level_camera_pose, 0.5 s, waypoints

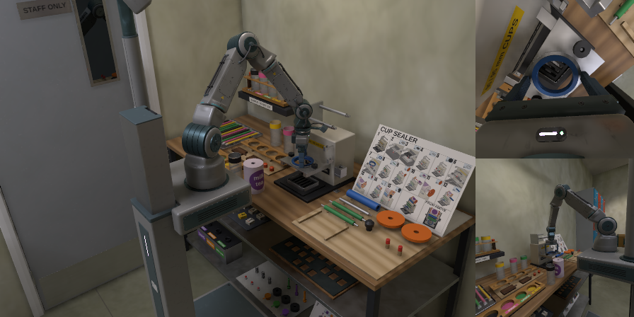R 217 884 1688, 1 100 0, -22 0 -98, 104. Base. Camera 1785, -3 46 89, 100 7 0
R554721672501600500478500402104 B500500500

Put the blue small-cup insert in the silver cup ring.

R554718672501600500478500402104
